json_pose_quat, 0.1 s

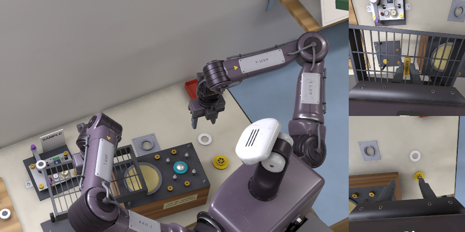R 425 -206 193, -1 1 -100, -40 -91 0, 58. L 485 215 246, 0 0 -100, -41 -91 0, 14. Base. Camera -234 713 1802, 38 -44 -82, -69 -72 7
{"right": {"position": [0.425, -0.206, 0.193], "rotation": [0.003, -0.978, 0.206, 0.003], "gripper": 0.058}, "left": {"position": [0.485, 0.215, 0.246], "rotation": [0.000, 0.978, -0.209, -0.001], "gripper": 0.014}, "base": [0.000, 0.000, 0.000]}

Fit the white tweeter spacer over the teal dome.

{"right": {"position": [0.439, -0.243, 0.160], "rotation": [0.000, -0.978, 0.206, 0.002]}, "left": {"position": [0.485, 0.215, 0.247], "gripper": 0.000}}
